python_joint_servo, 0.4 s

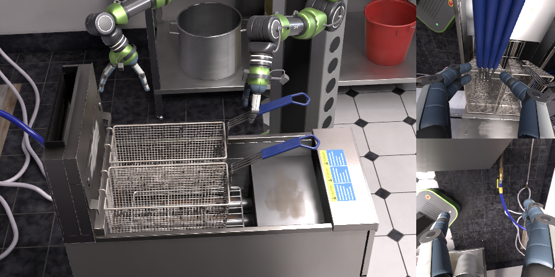R joints 6 22 65 26 -111 39, 581 -221 350, 15 1 -99, 73 -68 11, 126, tips 0 -75 146, 12 74 147, -12 74 147. L joints 5 0 115 -18 -78 -139, 522 274 478, 13 -13 -98, 71 70 0, 50, tips 0 34 146, 12 -33 146, -12 -33 146. Torso joints 816. Camera 1653 1241 1692, -53 -53 -66, -69 73 -4
right.servo_j([0.097, 0.390, 1.141, 0.448, -1.935, 0.681])
right.gripper.move(0.126)
right.move_thumb(0.000, -0.075, 0.146)
right.move_index(0.012, 0.074, 0.147)
right.move_middle(-0.012, 0.074, 0.147)
left.servo_j([0.089, -0.007, 2.013, -0.314, -1.355, -2.418])
left.gripper.move(0.050)
left.move_thumb(0.000, 0.034, 0.146)
left.move_index(0.012, -0.033, 0.146)
left.move_middle(-0.012, -0.033, 0.146)
torso.move(0.816)

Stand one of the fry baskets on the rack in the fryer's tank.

right.servo_j([0.097, 0.390, 1.140, 0.448, -1.935, 0.681])
left.servo_j([0.076, -0.030, 1.896, -0.333, -1.219, -2.360])
left.gripper.move(0.023)
left.move_thumb(0.000, 0.019, 0.146)
left.move_index(0.012, -0.019, 0.146)
left.move_middle(-0.012, -0.019, 0.146)
